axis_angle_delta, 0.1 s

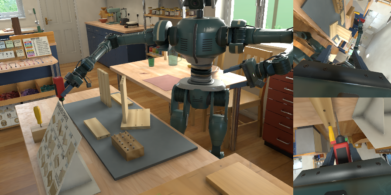R 535 -625 251, 71 -40 -58, 48 88 -2, 42. L 439 220 366, -15 -91 -38, 12 -40 91, 66. Base. Camera 1597 329 737, -85 -37 -37, -38 92 -5

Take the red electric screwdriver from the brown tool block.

right position: -0.6 5.7 1.3; rotation: 0.04 -0.03 1.00 12.9; gripper: 3.2
left position: -0.5 -2.5 2.4; rotation: 0.72 0.35 0.59 12.3
